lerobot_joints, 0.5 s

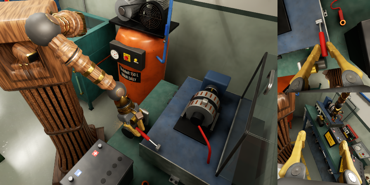R joints 146 36 13 126 46 -43 25, 367 -97 1263, -3 92 -39, 96 14 26, 100. L joints 116 -11 -38 109 116 -21 108, 474 457 1072, 31 34 -88, 70 -72 -3, 16. Torso joints 595. Camera 883 366 1712, -70 15 -70, 20 98 1
{"right_j1.pos": 145.7, "right_j2.pos": 35.8, "right_j3.pos": 12.6, "right_j4.pos": 125.8, "right_j5.pos": 45.8, "right_j6.pos": -43.1, "right_j7.pos": 25.0, "right_grip.pos": 100, "left_j1.pos": 116.3, "left_j2.pos": -10.8, "left_j3.pos": -37.9, "left_j4.pos": 109.1, "left_j5.pos": 116.0, "left_j6.pos": -21.0, "left_j7.pos": 108.0, "left_grip.pos": 16, "t1.pos": 595.4}

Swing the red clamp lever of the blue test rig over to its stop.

{"right_j1.pos": 145.6, "right_j2.pos": 35.7, "right_j3.pos": 12.6, "right_j4.pos": 125.6, "right_j5.pos": 45.9, "right_j6.pos": -43.2, "right_j7.pos": 25.1, "right_grip.pos": 100, "left_j1.pos": 113.7, "left_j2.pos": -11.9, "left_j3.pos": -38.8, "left_j4.pos": 109.7, "left_j5.pos": 121.4, "left_j6.pos": -23.9, "left_j7.pos": 106.4, "left_grip.pos": 0, "t1.pos": 595.4}
